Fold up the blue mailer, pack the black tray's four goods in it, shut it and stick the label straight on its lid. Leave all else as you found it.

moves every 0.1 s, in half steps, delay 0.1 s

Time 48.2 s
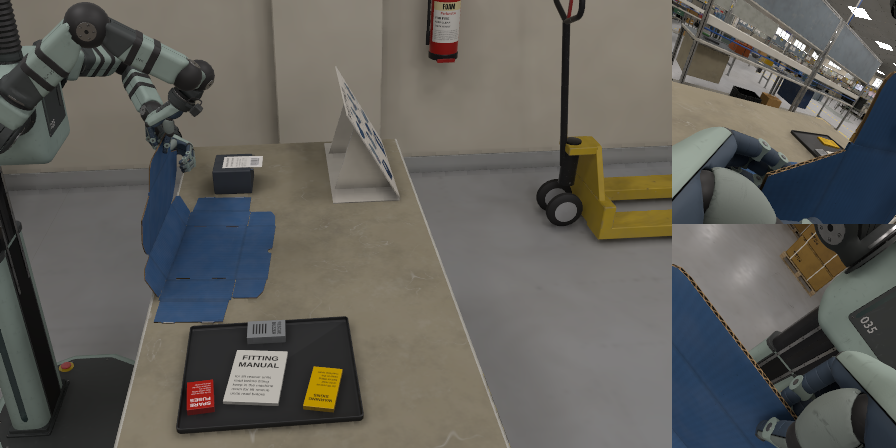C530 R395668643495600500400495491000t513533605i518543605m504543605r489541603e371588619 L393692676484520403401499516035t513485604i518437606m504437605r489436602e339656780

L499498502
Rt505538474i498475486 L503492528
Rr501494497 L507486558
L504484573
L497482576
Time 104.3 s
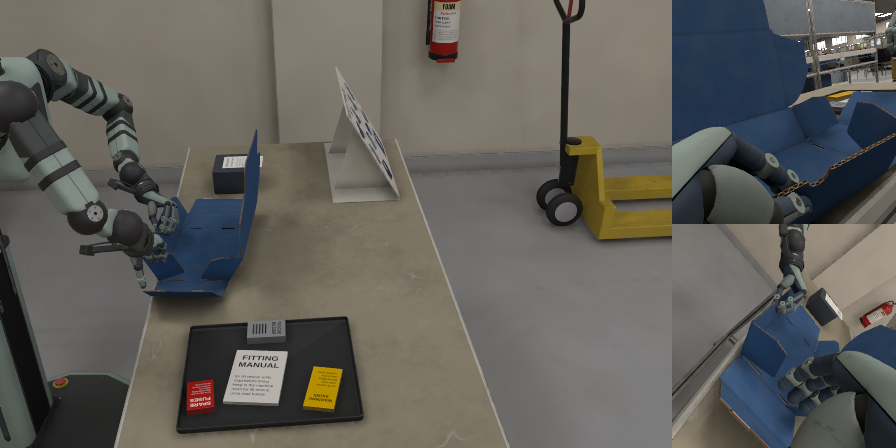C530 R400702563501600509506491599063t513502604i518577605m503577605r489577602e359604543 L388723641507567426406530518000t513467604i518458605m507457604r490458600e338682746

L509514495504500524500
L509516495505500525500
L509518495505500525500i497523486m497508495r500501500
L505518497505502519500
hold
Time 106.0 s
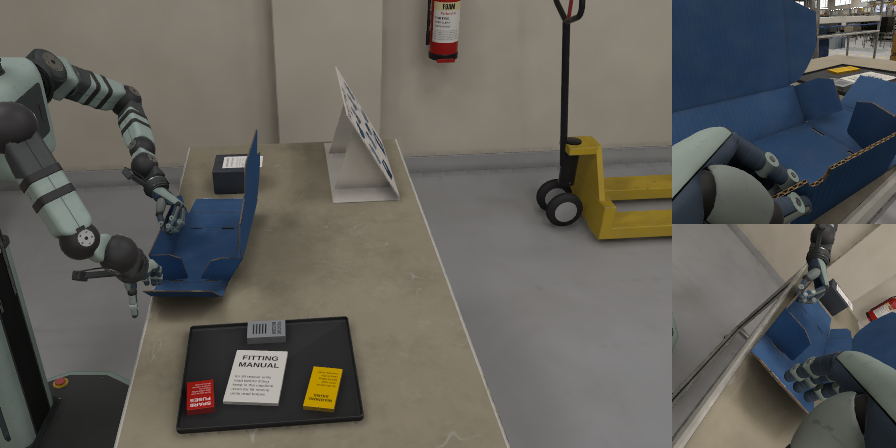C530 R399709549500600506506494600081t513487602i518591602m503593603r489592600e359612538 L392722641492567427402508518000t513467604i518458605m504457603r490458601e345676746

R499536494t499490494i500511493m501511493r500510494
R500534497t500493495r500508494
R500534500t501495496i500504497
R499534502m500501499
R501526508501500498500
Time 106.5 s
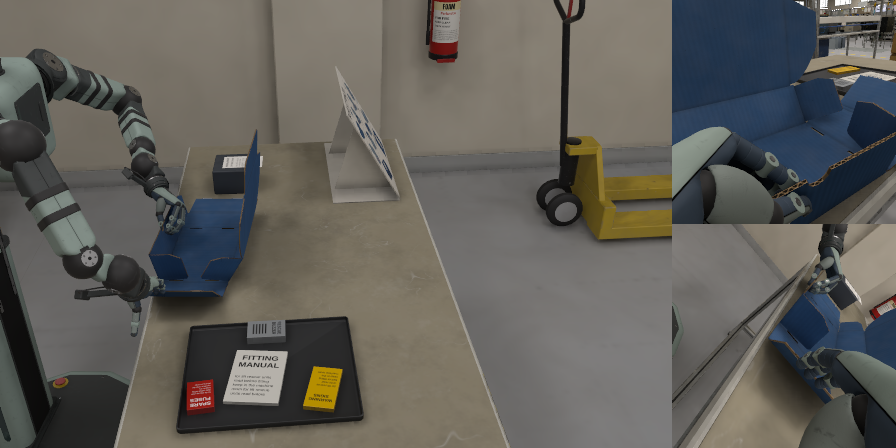C530 R398718547500600505507495600081t512474594i518605594m504606595r489606592e361620537 L392722641492567427402508518000t513467604i518458605m504457603r490458601e345676746

R500518518504500498500
R499512523
R501504524504500501500
R499496523506500499500
R499490520506500499500
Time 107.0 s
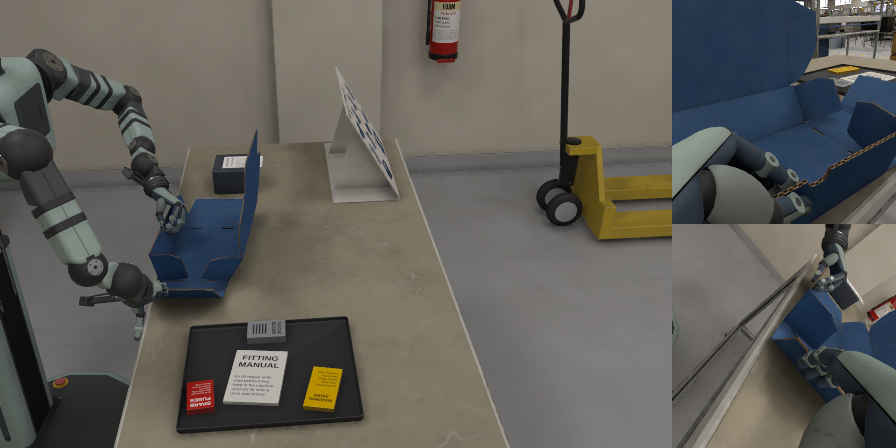C530 R399724552500600508507492599081t513472593i518606593m504606595r489607591e363623537 L392722641492567427402508518000t513467604i518458605m504457603r490458601e345676746

hold
R499496504
Rm500501499
R500500500
R500500503500500500500t500502501i500498501m500498501r500499501
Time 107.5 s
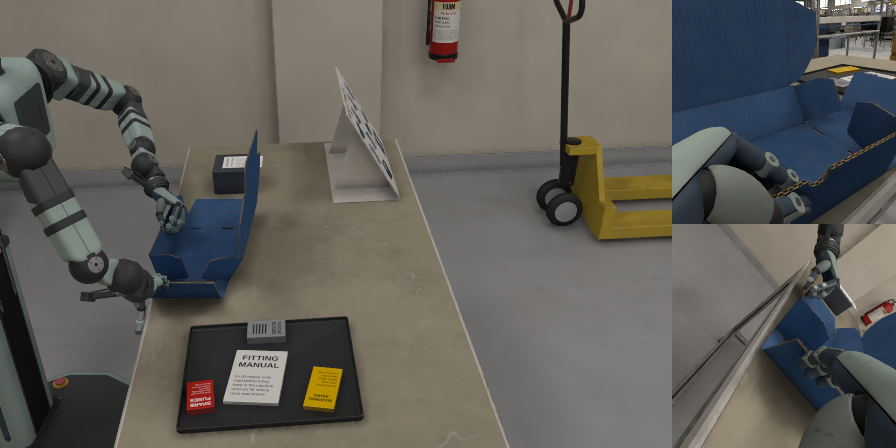C530 R399722555501599511507489599081t513472593i518606593m503606595r489607591e363622537 L392722641492567427402508518000t513467604i518458605m504457603r490458601e345676746

R500486516513500500500t500505504i500495504m500494505r500495504
R502470533527500499500t500508506i500492506m500491507r500492506
R502466548533500498500t500510506i500490507m500490507r500490507
R500470562535500498500t500508505i500489507m500489507r500489507
R500476572535500498500t500506503i500489506m500489504r500489505
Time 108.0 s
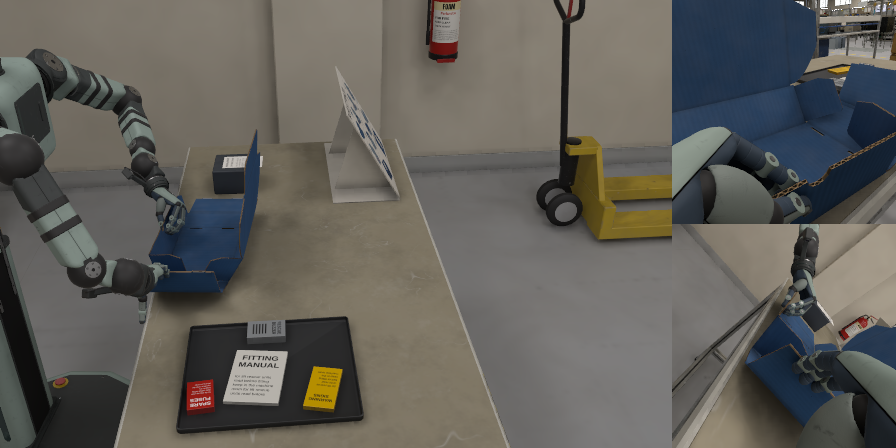C530 R399717562502596527506473596081t513480598i518598599m503598601r489600597e360624534 L392722641492567427402508518000t513467604i518458605m504457603r490458601e345676746

R502484577535498498500t500504502i500488504m500488502r500488503
R503494578538500498500t500505503i500493503m500490501r500489501
R501502574538500498500t500506503m500497501
R500508572535500498500t500507503i500497500m500497501
R501514571531500497500m500498500
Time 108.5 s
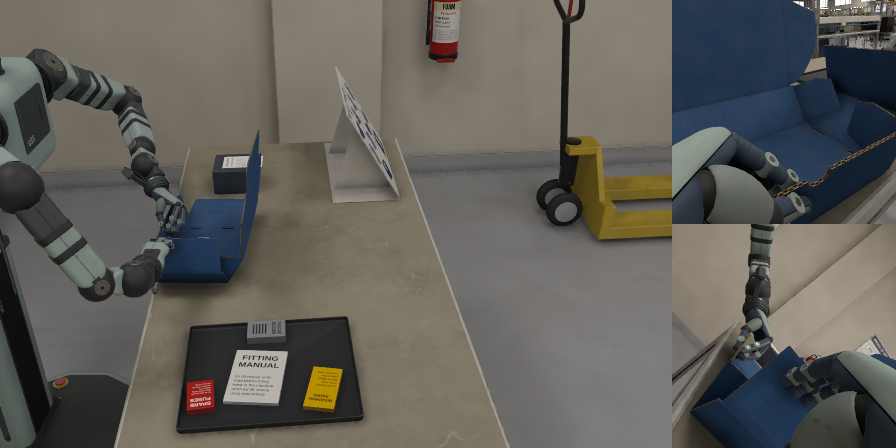C530 R400712583503581558505442581081t513489603i518585606m503583605r489583602e359638531 L392722641492567427402508518000t513467604i518458605m504457603r490458601e345676746

R501516565520502498500e509548515
R501514555506502499500t500504501
R502506545497500500500t500504501i500499500
R504502537492500501500t500515502i500493501m500495500
R503496531489500501500t501526501i500486501m500492500
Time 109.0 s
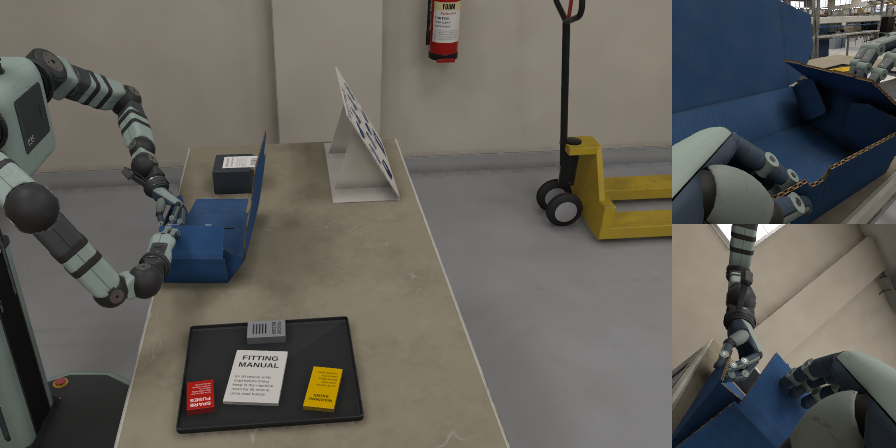C530 R400715600504572569505431572073t513496605i517581605m503582605r489582602e362648535 L392722641492567427402508518000t513467604i518458605m504457603r490458601e345676746

R502494525489500501500t501530499i500483500m500491500
R501496514t500490498i500506499m500504500
R499498504t499479497i500513498
Rt499475497i500516498
Rt500491498
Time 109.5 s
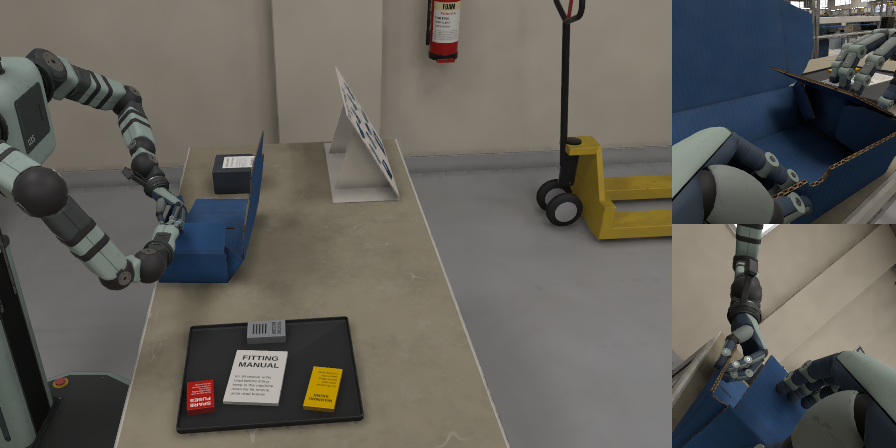C530 R401714605504577564505436576052t513511606i518574606m503577605r489582602e365642538 L392722641492567427402508518000t513467604i518458605m504457603r490458601e345676746

Rt500499500i500500501
Ri500497501
R500500500t500502501
R500500503t500501500
hold
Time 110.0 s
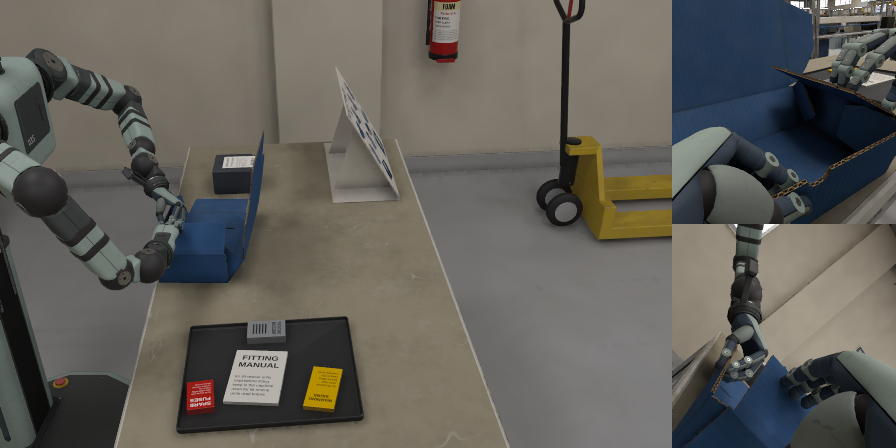C530 R401714605504577564505436576072t512497605i518582605m504581605r489582602e365642538 L392722641492567427402508518000t513467604i518458605m504457603r490458601e345676746

hold
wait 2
Rm499501501 Lt502479490i498513494m500504498
Lt500501500i500501500m500501500r500501500
L495516496i499499500m500499500r500499500
Li498499500
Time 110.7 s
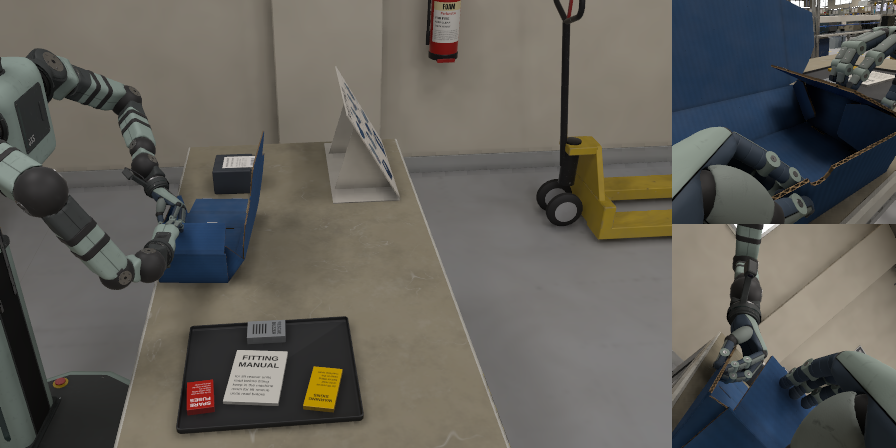C530 R401714606504576564505436576072t512497604i518581606m503582606r489582602e366642538 L392723641491568427402507518000t514469604i520456606m504457603r490457601e345676746

Rm500499500 Lt499500500m500499500r500498500
Li499499499m500498500r500498500
Rm500498500 Lt500504499i500495499m500494500r500494500
Lt499507500i500486500m500488501r500490501
Lt499510500i500484498m499485501r500490501
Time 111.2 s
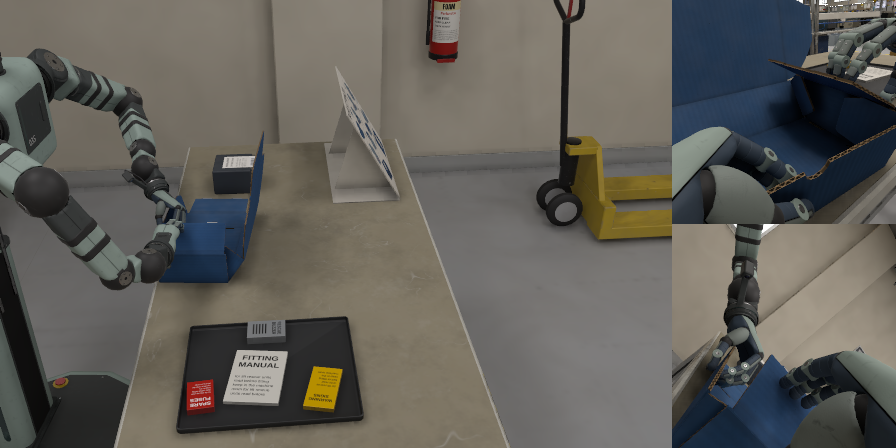C530 R401714606504576564505436576072t512497604i518581606m503582606r489582602e366641538 L391724641491568428402507519007t513471604i518452605m504452603r490452601e345677745

Rm501498500 Lt499511500i499486499m499486501r500489501
Lt500512500i499491500m499489501r500489501
Lt500512500i500492501m500490501r500488500
Rm501498500 Lt500510501i500493501m500492501r500489500
Lt500506500m500496500
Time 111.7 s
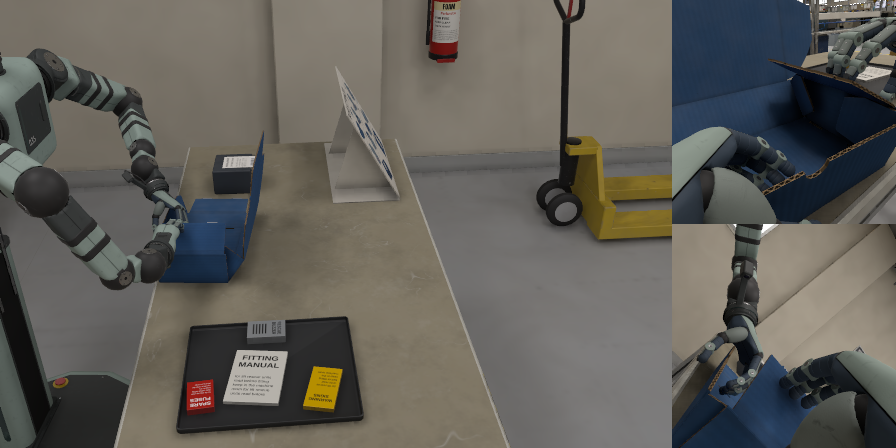C530 R401714606504576564505436576072t512497604i518581606m503582605r489582602e366641538 L391724641491568428402507519043t513488604i518433605m503432605r490435602e345677745

Rm500498500
hold
Rm500498500
hold
L499494507
L501480521
Rm500497500 L503470531
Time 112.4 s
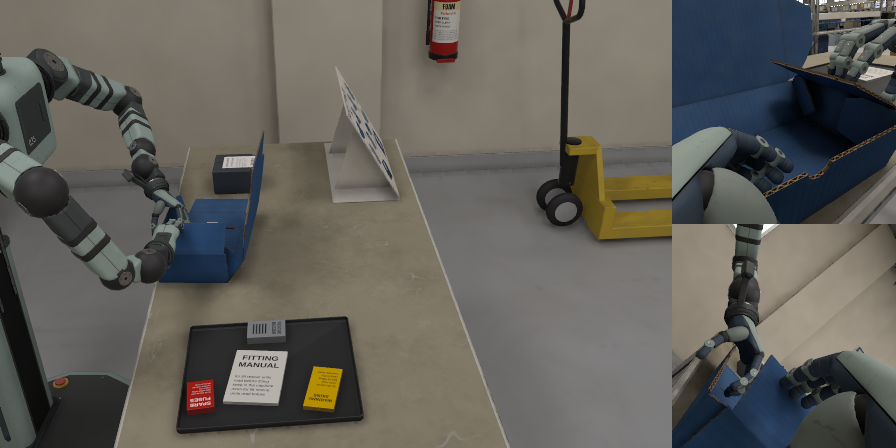C530 R401714606504576564505435576072t512497604i518581606m503582605r489582602e366642538 L391723642491568428402507519050t512492604i518430605m503430605r490429602e345676746

L502468535
L507460545503504500500
L518448556505508497500
L525440567508510496500
L530438574511514496500e483442530
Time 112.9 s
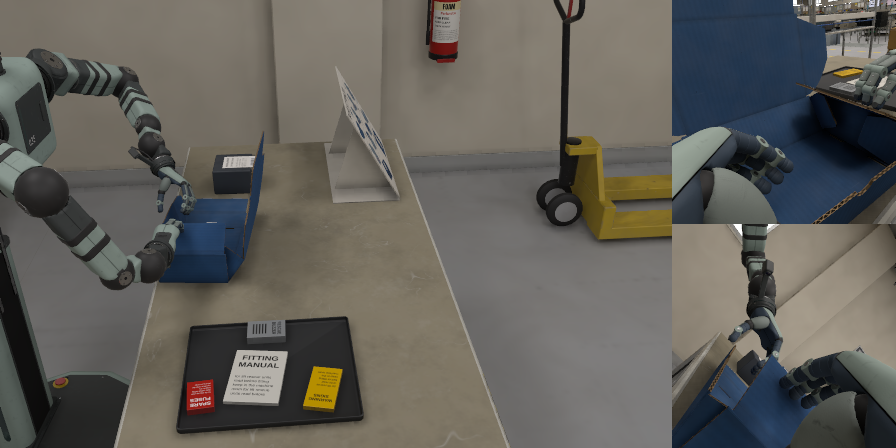C530 R401714606504576564505435576072t512497604i518581605m503581605r489582602e366642538 L394713653490570429403508522050t512492604i518430605m503429605r490429602e343665754

L535434578514516496500
L535434578514516496500
L536432579511518496500
L536434576513518497500
Rm501498501 L550444565
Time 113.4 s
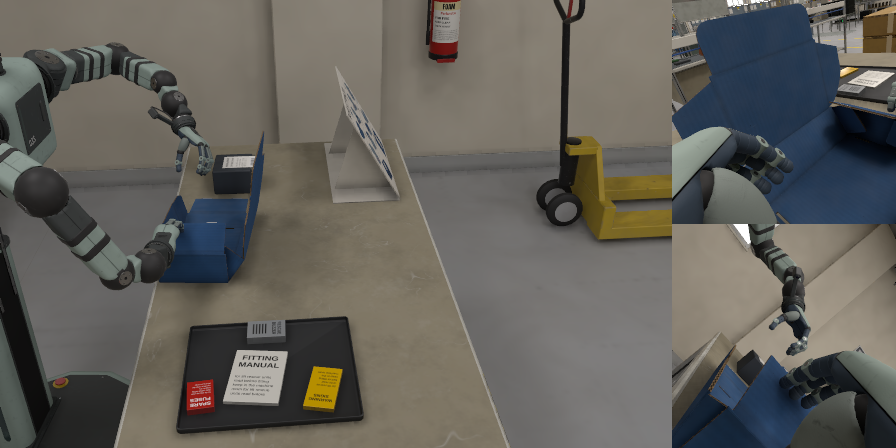C530 R401714606504576564505436576071t512497604i518581606m503581605r489582602e366642538 L404694676482579441408508538050t512492604i518430605m503429605r490429602e338649760

L573460547498500506500
L592478527490490512500
L605492511484484516500e571520458
Rm500499500 L607500502480480518500
L605502501480478518500
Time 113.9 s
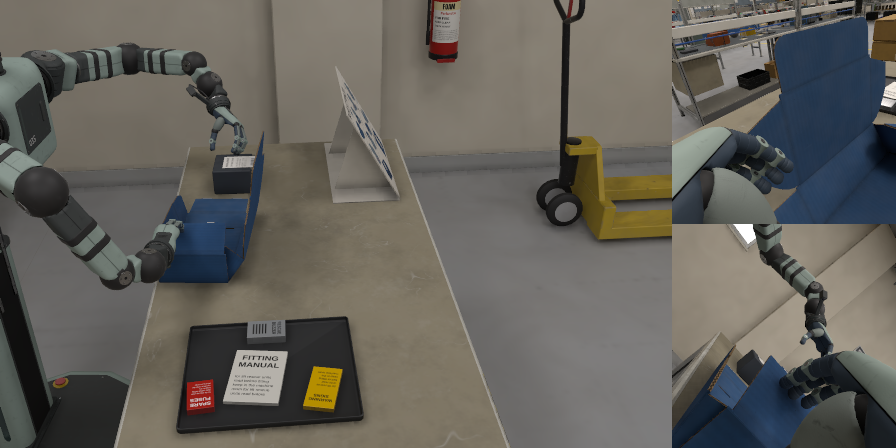C530 R401714606504576564505436576071t512497604i518581605m504581606r489582602e366642538 L427686685479572434406502533050t512492604i518430605m503429605r490429602e349647755

L604498503482478516500
L605500501480478518500
L582500501486484514500
L537498502493492505500
Rm499499500 L506498502
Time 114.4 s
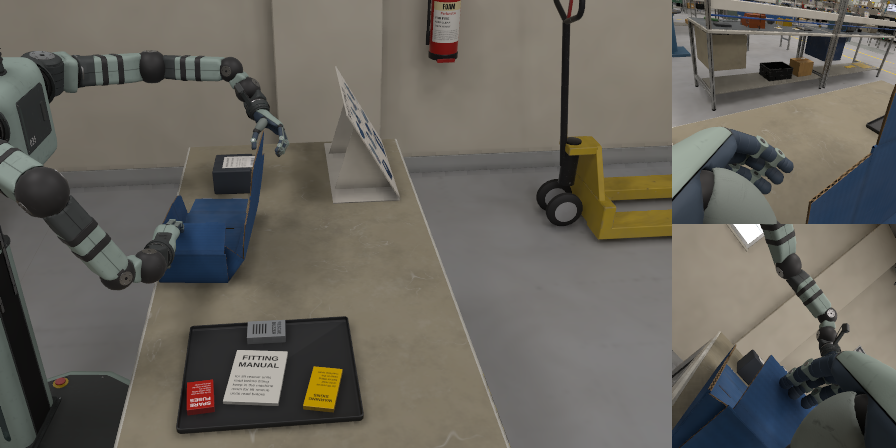C530 R401714606504576564505436576072t512497604i518581605m504581605r489582602e365641538 L453686685481557420402491518050t512492604i518430605m503429605r490429602e369648738

R496498502
hold
Rm500499500
hold
hold
hold
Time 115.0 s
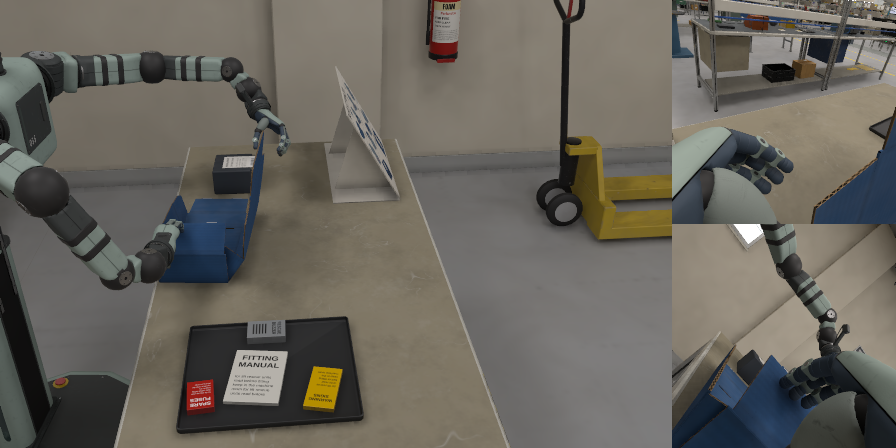C530 R401714606504576564505436576071t512497604i518581606m503581605r489582602e365641538 L454686686482557420402492517050t512492604i518430605m503429605r490429602e369648737

L491508485500498500500
L489518470498496499500
Rm500500501 L488524461
L485526462
L470520470
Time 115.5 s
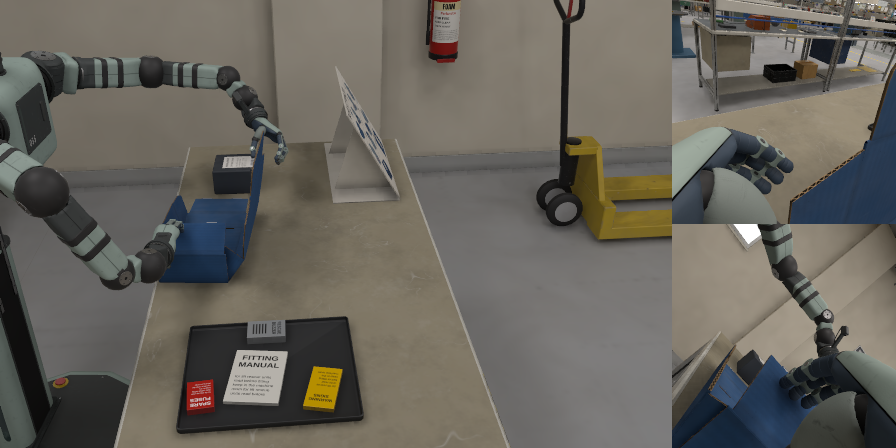C530 R401714606504576564505436576071t512497604i518581605m503581605r489582602e365641538 L452690679483557419401492515050t512492604i518430605m503429605r490429602e368652738

L453512482
Rm500499500 L441502493500500490500
L436494499500500482500
L436492502498500477500
L436496502499500476500e439516540
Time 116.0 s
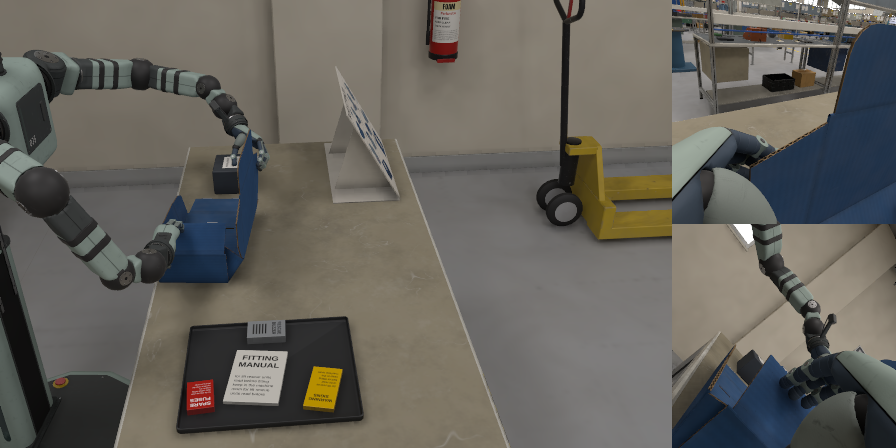C530 R401714606504576564505436576071t512497604i518581605m503581606r489582602e365641538 L439692676489558419401501515050t512492604i518429605m503429605r490429602e357656747

Rm500500499 L435502501499500476500
L440506500499502479500
L462504499500502487500
L487500500498500496500
hold
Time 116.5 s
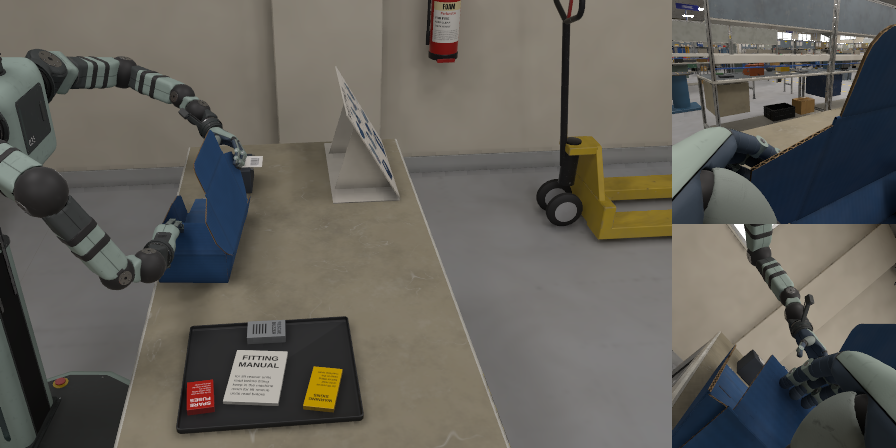C530 R401714606504577564505436576072t512497604i518581605m503581605r489582602e366642538 L425693676499559419403519515050t512492604i518429605m503429605r490429602e343658756

Rm500500501
R497500500497500500500t500502500i500499500m500497501r500497500 L493500499501500498500
R497504503484500500500t500506500i500495500m500493501r500493500 L472506500500500490500
R498510506470502501500t500509500i500492500m500490500r500491500 L450514501500500482500
R497514503462502502500t500511500i500490500m500488500 L441522503498500477500
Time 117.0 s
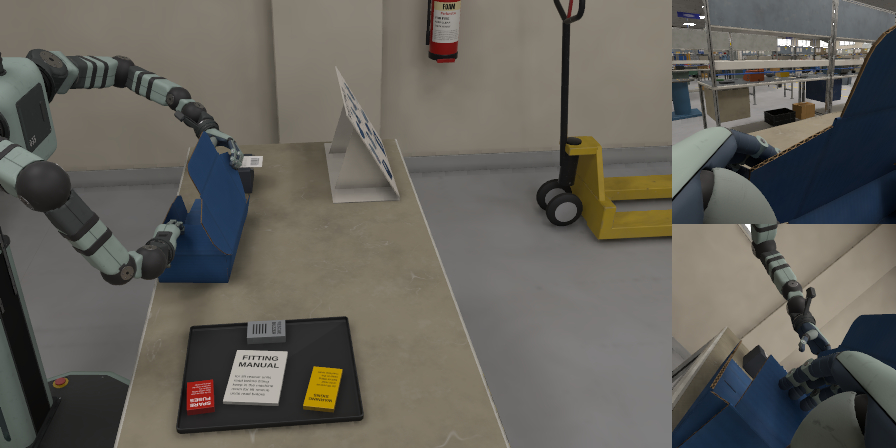C530 R401715606504581559505441581066t513501604i518578606m503580605r489577602e366639539 L422694676502559419404523515050t512492604i518429605m503429605r490429602e341658757

R497514500462500502500t500505500i500490500m500488500r500494500 L445524501499500479500
R498514499462500502500t500505500i500496500m500493500r500494501 L466514500500500487500
R500514497461500504500t500503500i500496500m500495500 L488504498
R498514496461500504500t500503500i500498500m500499500r500498500
R498514496462500502500t501509499i500493499m500496499r500497500
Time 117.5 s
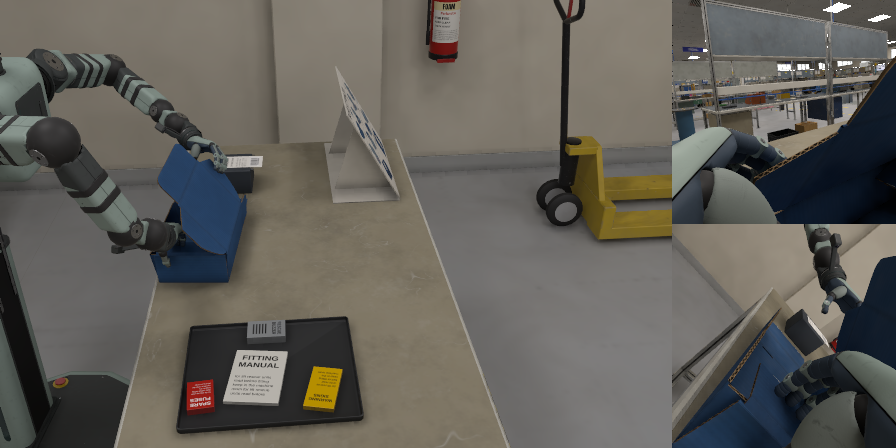C530 R401718606501596527507473596049t513510604i518570605m503573605r489568602e371622549 L413698676509558419407535514050t512492604i518429605m503429605r490428602e333657760

R498516496462500502500t500505500i500495500m500497500r500499500
R498516496463500501500t500505500i500494500m500496500r500499500
R498512496476502501500t499496500i500499500m500496500r500501500
R498512493i500499500m500495500r500501500 Lm500501500
Rt500496500i500499500r500501500
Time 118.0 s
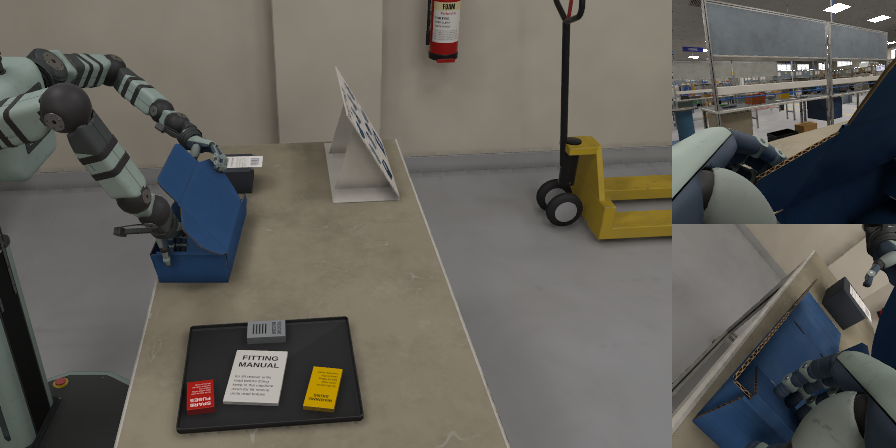C530 R401720606501600501507499600042t513515604i518568605m504570605r489568602e374612563 L413698677509558419407535514050t512492604i518429605m503429605r490428602e333658760

Rm500494500r500499500
Rm500494501r500499500
Ri500498500m499493501
Rm499492501 L498500496
L499500494r499501500
Rm500492500
Ri499498500m500491500 Lm500501500
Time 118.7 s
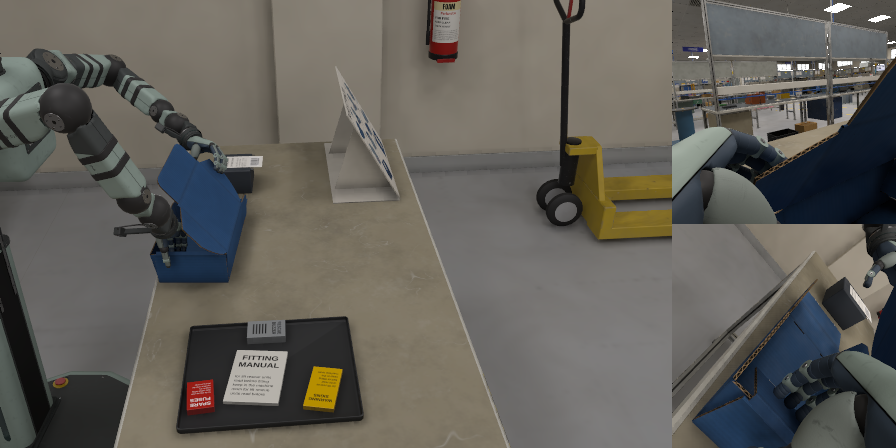C530 R401720606501600502507498600044t513512604i518568605m503570605r489567602e374612563 L413698676509558419407535514050t512492604i518429605m503429605r490429602e333658760

Ri499498501 Lr500501500
Rm499490500
R496502486
R493482476 Lr501501500
R495472475m500493499e484476484
R495480478i501501499m501496499e489488485 L497496497
R494496482m501498499e496500492 Lm500499500r500499500
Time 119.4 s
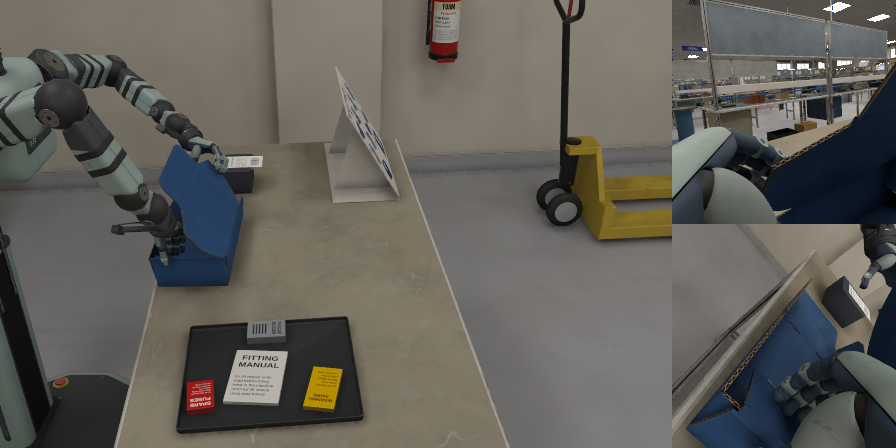C530 R401717603500600500507500600040t513512604i517566606m503562606r489567602e372608561 L414698676509558419407535515050t512492604i518429605m503430605r490429602e333658760

R496506486m501500499e501508493
R498512490i500501500m500501500
R498516496m500501500
R499518502
R498520512m500501500
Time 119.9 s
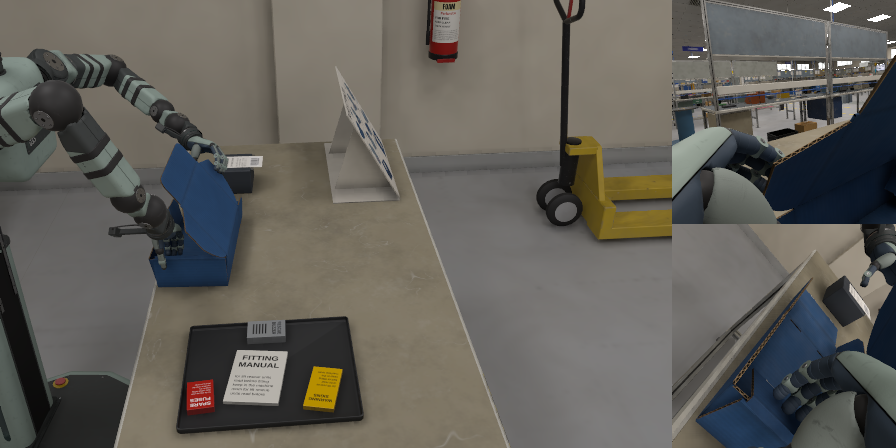C530 R400718600501600500507500600041t513512604i518567605m503564605r489567602e372609559 L414698676509558419407535514050t512492604i518429605m503429605r490429602e333658760

R498518512m500501501
hold
Rm500501501
hold
hold
R497518510496496502500t500504500i500497500r500496500
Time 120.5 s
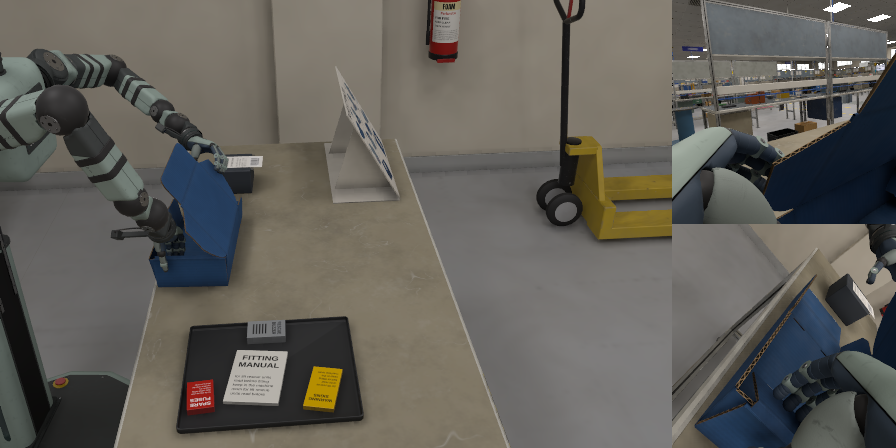C530 R401720602500600500507500600043t513512604i518567605m503567605r489567602e373611560 L414698676509558419407535515051t512492604i518429605m503429605r490429602e333658760

R496534520492494501500t500505500i500495500r500495500
R497536516489496501500t500505500i500495500r500495500
R498530506487498500500t500509499m500497499r500499500
R498532499486496501500t501511499i500498500
R499534494486494501500m500498500
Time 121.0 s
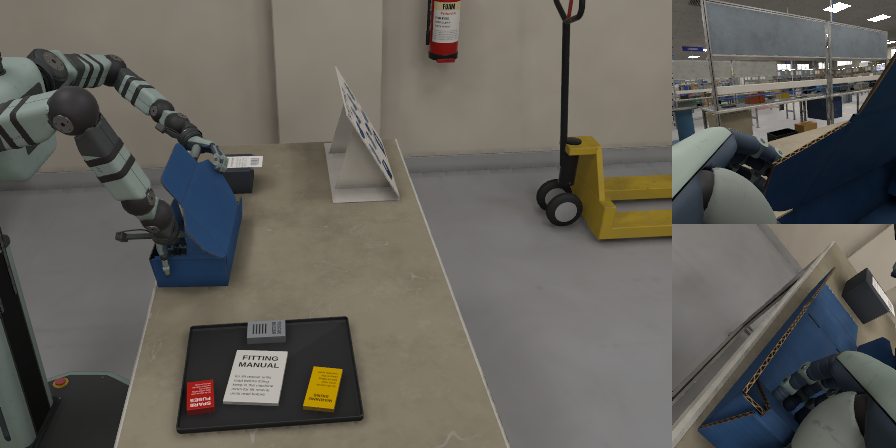C530 R401726605500600493504507600044t512510605i518564605m503567605r489564602e376614567 L413698676509558419407535515051t512492604i518429605m503429605r490429602e333658760

R499532494489496501500 Lm500501500
hold
hold
hold
hold
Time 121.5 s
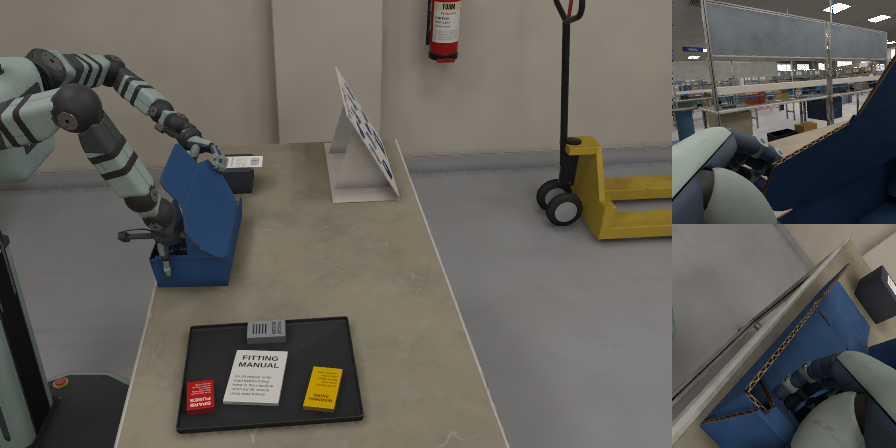C530 R401727606501599489501511599046t513509604i518566605m503569605r489565602e378615570 L413698676509558419407535514050t512492604i518429605m503429605r490428602e334658760

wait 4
R498526490496502502500
R499526489502502504500 Lm500501500
R499524489510500503500
R497520487520500501500
R497516487527502502500
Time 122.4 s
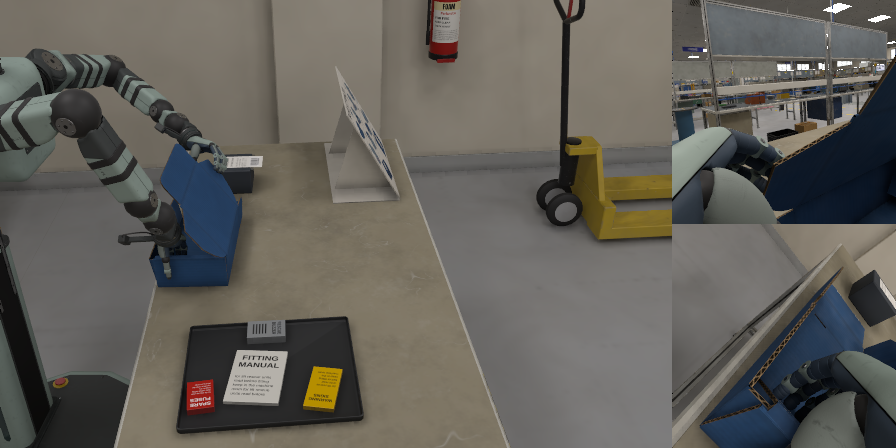C530 R401728605501600495501505600046t513509604i518566605m504568605r489565602e377617566 L413698676509558419407535514050t512492604i518429605m503429605r490428602e334658760

R497512487529502503500
R496508489527500502500t500510499i500494499
R496506492527500499500m500496499
R498504493526500500500t501509499r500497499
R498502493523500501500t501510499i499492499m500495499
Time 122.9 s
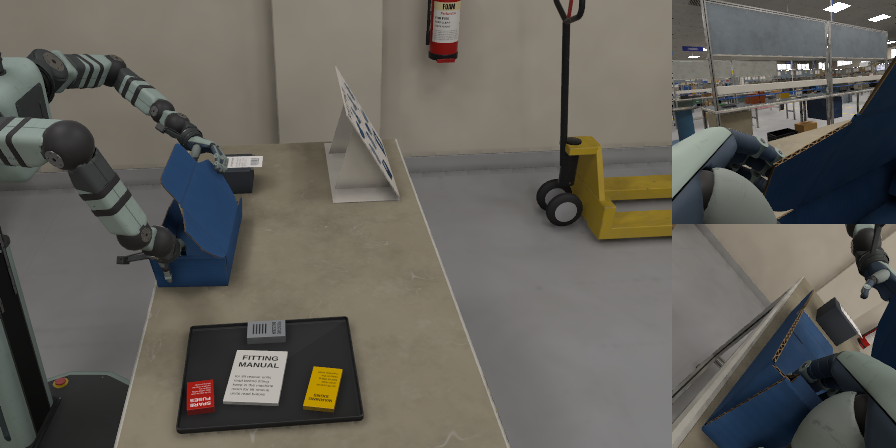C530 R401729604500598521501479598044t513512604i518568605m503569606r489567603e375627553 L414698676509558419407535514050t512492604i518429605m503430605r490428602e333658760

R497502495516502500500t501512499i499492499
R497504497508502499500
Rt502513498i500490499m500495499r500497500
hold
Rt502515498i500489499m500494499r500496500
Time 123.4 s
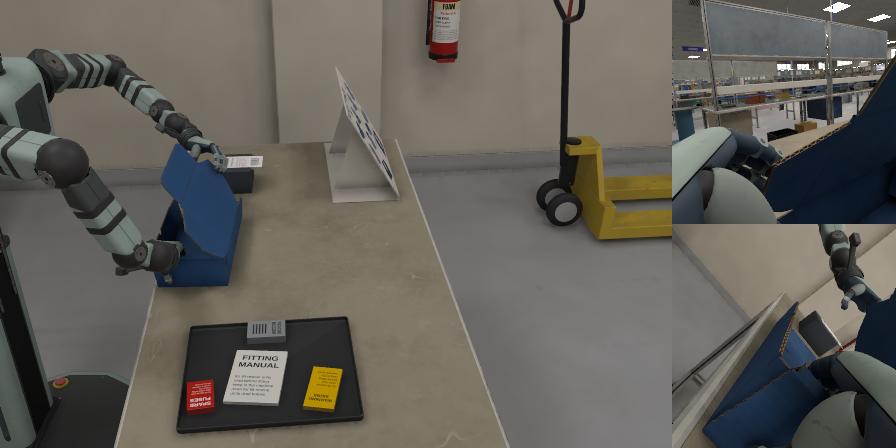C530 R401728603500595532501468595042t512513604i518567605m503568605r489567602e373633549 L414698676509558419407535515050t512492604i518429605m503430605r490428602e333658760

hold
Rt502517497i499489498r501496499
R496504502492500501500
R495506503479500501500t502519497i500488498m500494499r500495499
R495508503469500500500t503520496i500487498
